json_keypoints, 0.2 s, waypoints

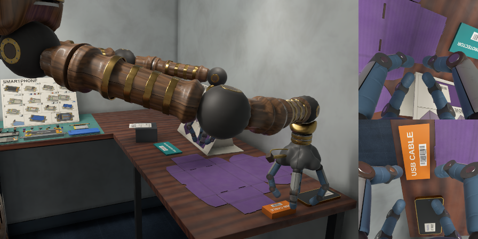R 788 -446 44, 0 0 -100, 83 55 0, 85, tips 0 -51 179, 53 0 179, 0 53 179, -52 0 178. L 775 52 93, -13 17 -98, -83 53 20, 30, tips 0 25 179, 24 0 179, 0 -24 179, -24 0 178. Base. Camera -21 -1053 538, 51 82 -25, 85 -52 1
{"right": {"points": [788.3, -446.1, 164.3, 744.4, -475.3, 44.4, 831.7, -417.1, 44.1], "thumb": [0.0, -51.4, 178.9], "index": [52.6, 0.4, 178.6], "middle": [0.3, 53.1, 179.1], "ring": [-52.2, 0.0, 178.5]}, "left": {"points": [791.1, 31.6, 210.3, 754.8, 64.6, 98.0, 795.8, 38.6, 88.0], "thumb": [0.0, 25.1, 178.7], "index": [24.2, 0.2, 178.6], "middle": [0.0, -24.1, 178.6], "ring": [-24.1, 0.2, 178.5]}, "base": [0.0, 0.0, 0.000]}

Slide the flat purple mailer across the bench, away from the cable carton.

{"right": {"points": [784.9, -432.9, 184.3, 750.7, -454.9, 64.2, 818.8, -410.0, 64.3], "thumb": [0.0, -39.1, 178.9], "index": [40.2, 0.4, 178.6], "middle": [0.3, 39.8, 179.1], "ring": [-40.9, 0.0, 178.5]}, "left": {"points": [790.9, 32.4, 210.6, 754.6, 64.8, 98.1, 795.6, 39.1, 88.3], "index": [24.4, 0.3, 178.7], "middle": [0.0, -24.4, 178.7], "ring": [-24.4, 0.2, 178.7]}, "base": [-0.2, -0.7, 0.001]}
